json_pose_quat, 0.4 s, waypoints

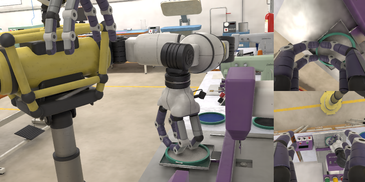R 512 -100 503, 0 0 -100, -45 89 0, 202, tips 29 -117 235, 29 116 235, -29 116 235, -29 -116 235. L 603 168 84, -7 2 -100, 97 -22 -8, 2, tips 29 15 210, 29 -13 210, -29 -15 210, -29 13 210. Camera 1337 -556 599, -76 58 -27, 62 78 -9
{"right": {"position": [0.512, -0.100, 0.503], "rotation": [0.000, 0.231, -0.973, 0.000], "gripper": 0.202, "thumb": [0.029, -0.117, 0.235], "index": [0.029, 0.116, 0.235], "middle": [-0.029, 0.116, 0.235], "ring": [-0.029, -0.116, 0.235]}, "left": {"position": [0.603, 0.168, 0.084], "rotation": [0.029, -0.782, -0.622, 0.023], "gripper": 0.002, "thumb": [0.029, 0.015, 0.210], "index": [0.029, -0.013, 0.210], "middle": [-0.029, -0.015, 0.210], "ring": [-0.029, 0.013, 0.210]}}

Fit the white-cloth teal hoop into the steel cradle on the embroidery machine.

{"right": {"position": [0.511, -0.100, 0.503]}, "left": {"rotation": [0.030, -0.782, -0.622, 0.022], "gripper": 0.004, "thumb": [0.029, 0.017, 0.210], "index": [0.029, -0.015, 0.210], "middle": [-0.029, -0.017, 0.210], "ring": [-0.029, 0.015, 0.210]}}
